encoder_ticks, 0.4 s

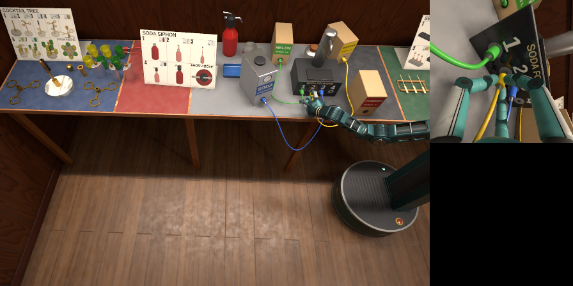R joints 12 46 71 -32 -76 110, 632 -316 907, -6 -94 -32, -80 -15 58, 12, tips 0 -15 150, 12 7 150, -13 7 150. Torso joints 509. Base. Camera 1125 658 2069, 3 -49 -87, -100 -4 -1
2185,2576,2854,1681,1185,3297,12,0,-15,150,12,7,150,-13,7,150,509,0,0,2048

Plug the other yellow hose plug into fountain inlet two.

2191,2580,2848,1685,1191,3295,23,-1,14,129,-18,-12,124,18,-17,121,509,0,0,2048
